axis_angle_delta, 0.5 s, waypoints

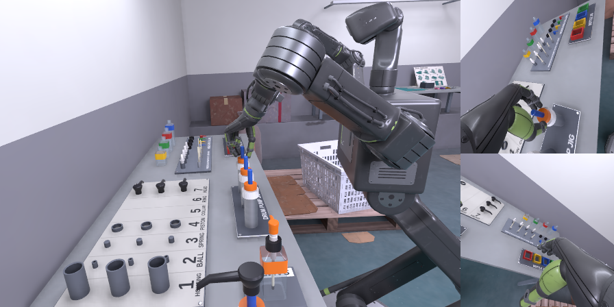R 328 -345 334, 0 0 -100, 100 0 0, 96, tips 15 -12 123, 21 106 124, 4 106 125, -13 107 122, -28 104 102. L 412 12 139, -3 2 -100, -88 48 4, 28, tips 15 -26 124, 23 -68 126, 6 -68 125, -10 -41 65, -21 -39 59. Base. Camera 281 833 413, 20 -93 -31, -98 -19 -4

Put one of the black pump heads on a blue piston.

right position: 0.0 0.0 0.0
left position: 1.7 0.1 8.0; rotation: 0.00 -0.04 1.00 2.2; gripper: 4.0; thumb: 0.0 0.6 0.0; index: 0.0 -0.6 0.0; middle: 0.0 -0.6 0.0; ring: 0.0 0.0 0.1; little: 0.0 0.0 0.0
base: 0.0 0.0 0.0
